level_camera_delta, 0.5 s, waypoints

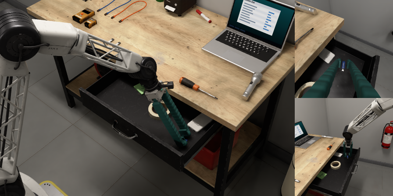R 90 1351 1061, 40 91 -15, -34 0 -94, 32. Camera 1383, -4 72 70, 100 5 0

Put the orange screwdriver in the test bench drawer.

R511336542512520520530
